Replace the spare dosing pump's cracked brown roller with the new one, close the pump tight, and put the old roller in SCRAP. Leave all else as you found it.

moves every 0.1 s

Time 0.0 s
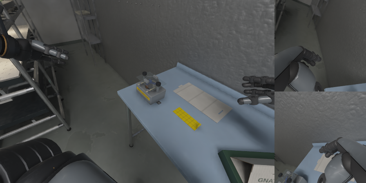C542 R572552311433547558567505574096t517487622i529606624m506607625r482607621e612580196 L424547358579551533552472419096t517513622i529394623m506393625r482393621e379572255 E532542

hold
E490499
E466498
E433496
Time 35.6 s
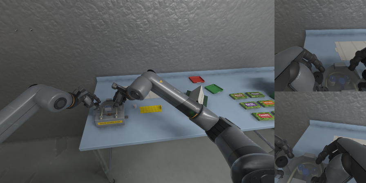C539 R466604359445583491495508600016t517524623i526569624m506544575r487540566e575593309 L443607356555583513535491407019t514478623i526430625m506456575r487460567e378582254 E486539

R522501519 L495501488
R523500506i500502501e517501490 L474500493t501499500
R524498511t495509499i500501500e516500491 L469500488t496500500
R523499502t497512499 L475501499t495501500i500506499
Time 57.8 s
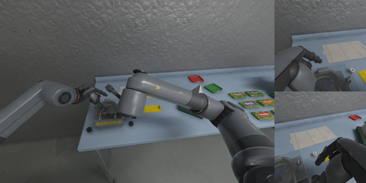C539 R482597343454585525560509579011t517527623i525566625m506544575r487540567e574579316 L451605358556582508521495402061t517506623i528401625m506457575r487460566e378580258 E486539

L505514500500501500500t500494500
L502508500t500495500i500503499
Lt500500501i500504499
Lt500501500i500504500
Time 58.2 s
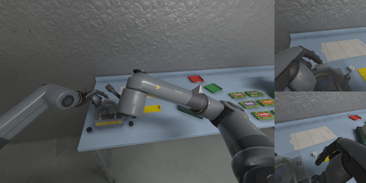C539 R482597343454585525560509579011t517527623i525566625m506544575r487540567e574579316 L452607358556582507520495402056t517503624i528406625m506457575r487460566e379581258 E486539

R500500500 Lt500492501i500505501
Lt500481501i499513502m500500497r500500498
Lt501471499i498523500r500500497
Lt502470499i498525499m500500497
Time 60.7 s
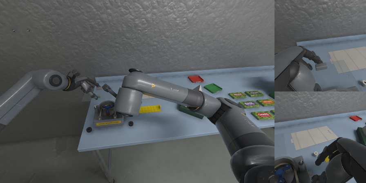C539 R479598345457587524560508580011t517527623i525566625m506544575r487540567e570576318 L437596372556583507520495402051t516499624i528407625m506455564r486457556e381577265 E486539

R465506517495499490500e458471521 L468497533500500500500i498518501
R461506518495498489500e453469518 L475498525t504480500i498522500
R463506518495498489500e453472512 L483499516t504476499i498525499
R473504514497499491500e463475507 L492498507t503473499i497527499
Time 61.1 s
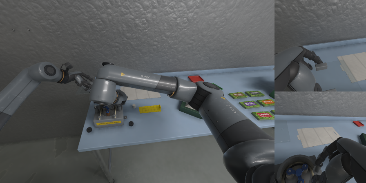C539 R464601352472595515559505580011t517527623i525566625m506544575r487540567e551563325 L426596383556583507520494402051t517499624i528407625m506455564r486457556e385575271 E486539

R483502508498499495500e476482503 L498498502
R493500503499499498500e489490501 Lt503474500i498523500
Lt504476500i498521500
Lt504477500i498520500
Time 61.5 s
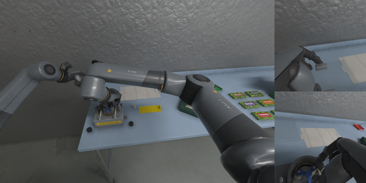C539 R459602354477596513559503581011t517527623i525566625m506544575r487540567e544558327 L425595384556583507521495402051t516499624i528407626m506455564r486457556e385575272 E486539

Li498522500
R499501500 Lt504477500i498523500
R495507502e495498500
R492514504500500501500e492496500
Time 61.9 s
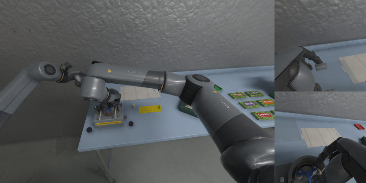C539 R458603355476596513559503581011t517527623i525566625m506544575r487540567e543558327 L425595384556583508521495402051t517499624i528407626m506455564r486457556e385575272 E486539

R493516504e494498500
R496515502
R499509500
hold
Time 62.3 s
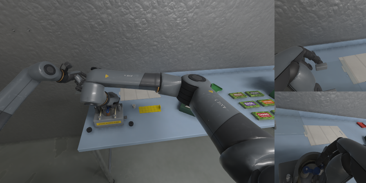C539 R456609356476596513559504581011t517527623i525566625m506544575r487540567e542558326 L425596384556583508521495402051t517499624i528407626m506455564r486457556e386575272 E486539

hold
Rt500502500i500498500
R500500500t500505500i500495500
hold
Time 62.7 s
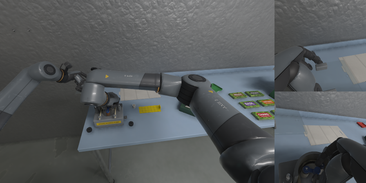C539 R456609356476596513559504581007t517530624i525563625m506544575r487540567e542558327 L425595384556583508521495402051t517499624i528407626m506455564r486457556e385575272 E486539

Rt500504500i500495500
Rt500504500i500496500
Rt500503499i500497499r500500499
Rt500505498i500495498m500500497r500500497
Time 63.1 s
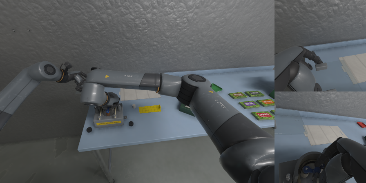C539 R456609356475596513559504581004t517532624i525560625m506544575r487540567e542558327 L425595384556583508521495402051t517499624i528407626m506455564r486457556e385575272 E486539

hold
Rt500506499i500495499m500500497r500500497
Rm500500497r500500497
Rm500500497r500500497
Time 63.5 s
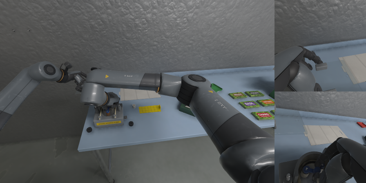C539 R456609356475596513559504581003t517532624i525559625m506544570r487540563e542558327 L425595384556583508521495402051t517499624i528407626m506455564r486457556e385575272 E486539

Rm500500497
hold
R501499500r500501499
R501492500
R500484500
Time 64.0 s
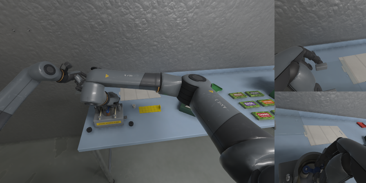C539 R456608356476596513559504581003t517532624i525559625m506544568r487541561e542558327 L425596384556583508521495402051t517499624i528407626m506455564r486457556e385575272 E486539

R500478500
R502475499501499500500
R509478498500496500500
R519483498500493500500 Lt503476500
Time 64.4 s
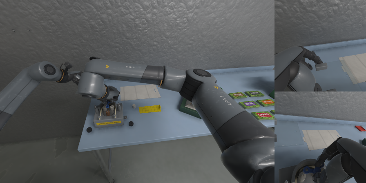C539 R458598356475596513557503582003t516532624i525559625m506544568r487541560e544553327 L425595384556583508521495402051t517499624i528407626m506455564r486457556e386575272 E486539

R532491497500488500500
R542497496500484500500i500495498
R547500495499482500500t502507498i499493498m500500499r500500499e564501486
R548500494499482500500t502508498m500501498r500501498
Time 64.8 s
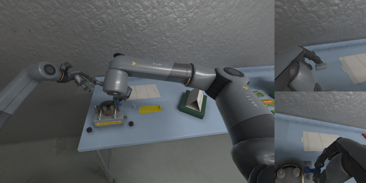C539 R474596354473596507537503593003t516532624i525559625m506544568r487541560e567551323 L425596384556583508521495402051t516499624i528407626m506455564r486457556e385575272 E486539

R547500494500482500500t502509497i499492497m500500497
R546501495500482500500t502509497i499490496m500500497r500501498
R544509495499482500500t502510497i499489496m500500498r500501498
R542520495499484500500m500501498
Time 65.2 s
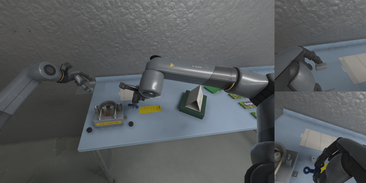C539 R494598351472596499510504599002t516533623i525559625m506544565r486543558e593548309 L425596384556583508521495402051t516499624i528407626m506455564r486457556e385575272 E486539

R530534497500489500500
R516545498500493500500t503510497
R506551499
R501552500t503509498i499492497
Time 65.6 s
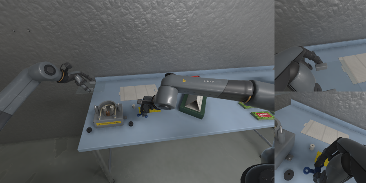C539 R503617350472596495498504600002t516533623i525559625m506545563r486543557e601552301 L425596384556583508521495402051t516499624i528407626m506455564r486457556e385575272 E486539

R500544500t503510498i499491497
R501533499t503510497i499490496
R500522499t503509498i499491497
R500514499t502505498i499495498
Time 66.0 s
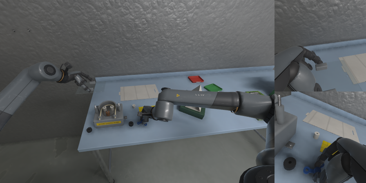C539 R503632350472596496498504600003t517533623i525559625m506545563r486543557e599559302 L425596384556583508521495402051t516499624i528407626m506455564r486457556e385575272 E486539

R500507500t501502500i500498500
R500502500t500499500i500501500
Ri500501500
Rt500498500i500502500
Rt500497500i500502500
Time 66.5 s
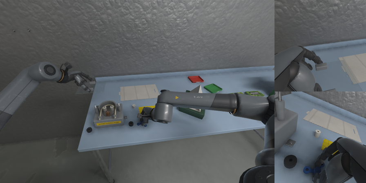C539 R503634350472596496498504600006t517531624i525561625m506545563r486543557e599560303 L425596384556583508521495402051t516499624i528407626m506455564r486457556e385575272 E486539

Rt500495500i501505500m500500502r500499501
Rt500495500i501505500m500499505r500499505
Rt500495500m500500506r500497507 Lt504475500
Ri500501500m500500506r500498507
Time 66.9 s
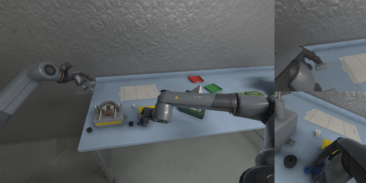C539 R503634350472596496498504600012t517526624i525566625m506544568r487542561e599560303 L425596384556583508521495402051t517499624i528407626m506455564r486457556e385575272 E486539

Rm500500506r500499505
Rr500500503 Lt504474499i498525499
Rt500501500m500499504 Lt504473499i498526499
hold
Rt500502500 Li498525499
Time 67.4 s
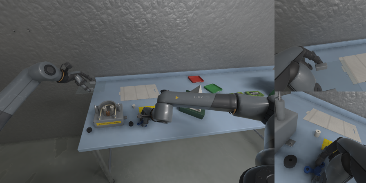C539 R503634350472596496498504600013t517526623i525566625m506544575r487540566e599560303 L425596384556583508521495402051t517499624i528407625m506455564r486457556e385575272 E486539

R500498500 Lt504474499i498524499
R500491500
R500482500 Lt504475499i498523500
R500471500 Lt504477499i498522500
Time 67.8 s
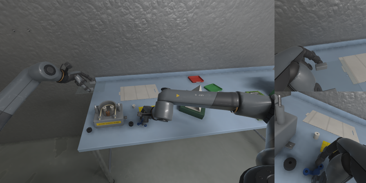C539 R503630350472596496498504600011t517527623i525566625m506544575r487540566e599558302 L425596384556583508521495402051t517499624i528407625m506455564r486457556e385575272 E486539

R500461500t500498500i500502500 Lt503478500i498520501
R500452501 Lt503480500i498519500
R496448500 Lt502481500i498518500
R485451500500501499500 Lt502482500
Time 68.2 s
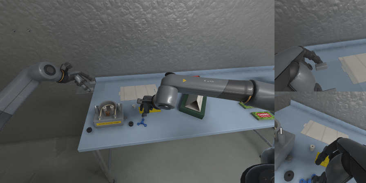C539 R503613350472596496498504600013t517525623i525567625m506544575r487540566e601550301 L425596384556583508521495402051t517499624i528406625m506455564r486457556e385575272 E486539

R473457501500502498500 Li498517501
R459471502501502496500e462500535 Lt503485501i498515501
R449485501501503495500 Lt503487501i498513501
R445494501501504495500 L499500500t503488501i499512501
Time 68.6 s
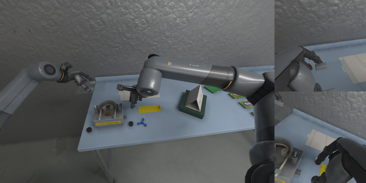C539 R486596350477597498502503600014t517525623i525567625m506544575r487540566e586549314 L425595384556583508521495402051t517499624i528406625m506455564r486457556e385575272 E486539

R445499501501503496500 Lt502485501i498516501
R447504501502503496500 Lt502481500i498520500
R453509500502503496500 Lt502479500i498521500
R470516499 Lt502478500i498522500
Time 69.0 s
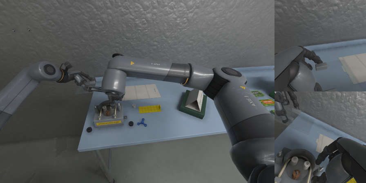C539 R466597351483599500507501600014t517525623i525567625m506544575r487540566e559551325 L425595384556583508521495402051t517499624i528407625m506455564r486457556e385575272 E486539

R489520500
R500514500 Lt502479500i498519501
hold
hold
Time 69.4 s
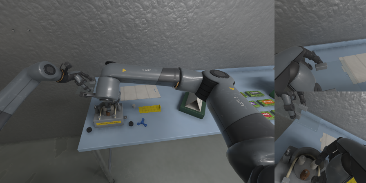C539 R461604351484599501508501600014t517525623i525567625m506544575r487540566e556554326 L425595384556583508521495402051t516498624i528406625m506455564r486457556e385575272 E486539

Lt504478500i498523500
Lt504475499i498526499
Lt504473499i498527499
R498503500500501500500
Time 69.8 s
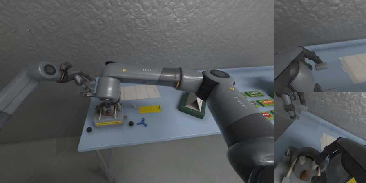C539 R461604351484599501507501600014t517525623i525567625m506544575r487540566e557554326 L425595384556583508521495402051t517499624i528407625m506455564r486457556e386575272 E486539

R492508499 Lt503474499i498524499
R489513498 Li498523500
R491516498 Lt504475500
R495517498500500499500t500505500i499495500 Lt504477500i498522500
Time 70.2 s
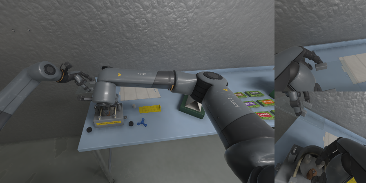C539 R457609351484599501508501600014t517525623i525567625m506544575r487540566e553556326 L425595384556583508521495402051t516498624i528407625m506455564r486457556e386575272 E486539

R499515499 Li498522500
R500511499t500505500i499495500 Li498524500
Rt500502500i500498500
Rt501504499i500495498m500500499
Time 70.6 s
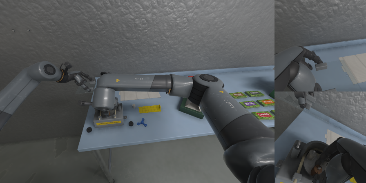C539 R456614351485599501509501600007t517529624i525563625m506544575r487540566e551558326 L425595384556583508521495402051t517499624i528407625m506455564r486457556e385575272 E486539

Rt501509498i499490497m500500497r500500497
Rt501512496i499487495 Lt503475499
Ri499488496m500500497
Rt502512497i499488496m500500497r500500497
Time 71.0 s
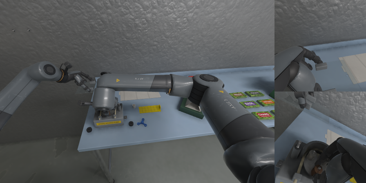C539 R456614351485599501508501600005t516531623i525561624m506544572r487540564e551558326 L425595384556583508521495402051t516498624i528407625m506455564r486457556e385575272 E486539

Rm500500497
Rm500500497r500500497 Lt504477500i498523500
Rm500500497r500500497
Lt504478500i498521500
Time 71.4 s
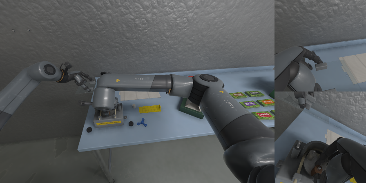C539 R456614351485599501508501600004t516531623i525561624m506544568r487540560e551558326 L425595384556583508521495402051t517498624i528407625m506455564r486457556e385575272 E486539

Rm500500497r500501497 Li498523500
hold
Rm500500497
R500498500m500501498r500501499
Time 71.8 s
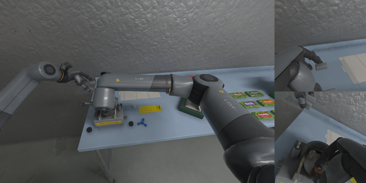C539 R456614351485599501508501600005t516531623i525561624m506544565r487541557e551558326 L425595384556583508521495402051t517499624i528407625m506455564r486457556e385575272 E486539

R500491500
R500483500
R500478499
R500475499
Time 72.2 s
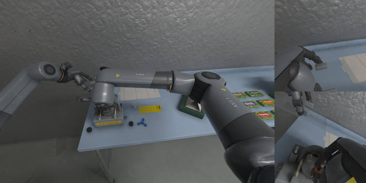C539 R456607351485599501509500600005t516531623i525561624m506545564r487542557e551555327 L425595384556583508521495402051t517499624i528407625m506455564r486457556e385575272 E486539

R501473500
R503475503500499500500
R513481512500497500500
R524489522500495500500
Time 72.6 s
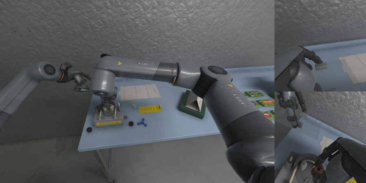C539 R459597353485599501506500600005t516531623i525561624m506545564r487542557e555550326 L425595384556583508521495402051t517499624i528407625m506455564r486457556e386575272 E486539

R533496530500494500500
R538500535500493500500e538505491
R539505536500493500500
R536513532500494500500
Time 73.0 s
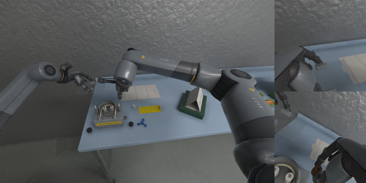C539 R474598367485599499496501600005t516531623i525561624m506545564r487542557e570552322 L425596384556583508521495402051t517499624i528407625m506455564r486457556e385575271 E486539

R522530520500496500500
R508546508500498500500
R501554500
R500552499
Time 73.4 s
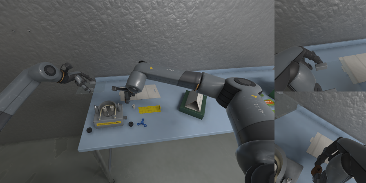C539 R480615372486599498492501600005t516531623i525561624m506545564r487542557e574559320 L425596384556583508521495402051t517499624i528407625m506455564r486457556e385576271 E486539

R500544499
R500534499
R501523499
R500515499t502509497i499491497
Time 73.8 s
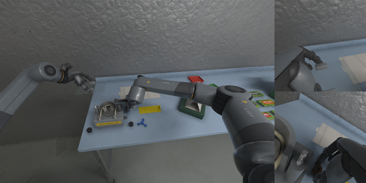C539 R480631372485599498492501600005t516531623i525561624m506545564r487542557e573566320 L425596384556583508521495402051t517499624i528407625m506455564r486457556e385575271 E486539

R500506500t501503499i500497499
Rt500499500i500501500
Rt500499500
R500500499t500498500i500502500
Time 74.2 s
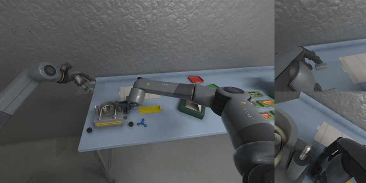C539 R480633373485599498492501600007t516530623i525562625m506545564r487542557e573566320 L425596384556583508521495402051t517499624i528407625m506455564r486457556e385575272 E486539

Rt500498500i500502500
Rt500494500i500506500m500500502r500499501
Rt501495500m500499505r500499505 Lt503477500
Rm500500506
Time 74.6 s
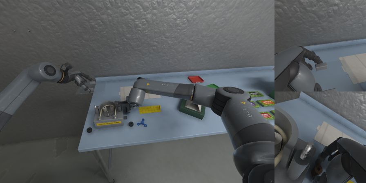C539 R480633372485599498492501600014t516525623i525567625m506544566r487541558e573566320 L425596384556583508521495402051t517499624i528407625m506455564r486457556e385575272 E486539

Ri500502500m500500506r500499506
Rm500500506r500499505
Rr500499504
Rm500500503r500500503 Lt503476500i498524500
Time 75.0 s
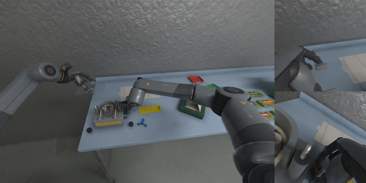C539 R480633372485599498492501600016t517524623i526569625m506544573r487540564e573566320 L425596384556583508521495402051t517499624i528407625m506455564r486457556e385575272 E486539

hold
Rm500500501
R500498500 Lt503474499i498525499
R500491500 Lt503473499i498526499
R500480500
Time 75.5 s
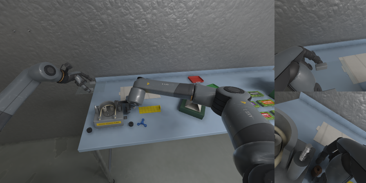C539 R480631372485599498492501600016t517524623i526569625m506544575r487540567e573566320 L425596384556583508521495402051t516498624i528407625m506455564r486457556e385575271 E486539

R500466500 Lt504474499i498524500
R500455500t500501500i500499500
R500450500t500503500i500497500
R501450501500500500500t500501500i500499500 Lt504476499
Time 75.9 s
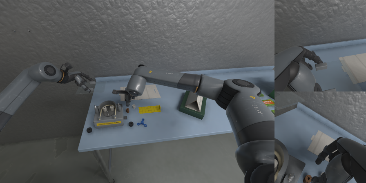C539 R480613372485599498492500600015t517524623i525568625m506544575r487540567e574558320 L425596384556583508521495402051t516498624i528406625m506455564r486457556e385575272 E486539

R506453504500501500500t500503500i500497500
R514460509500502500500t500500501i500501500
R527478517500504500500
R536500522500505500500t500499500 Li498523500
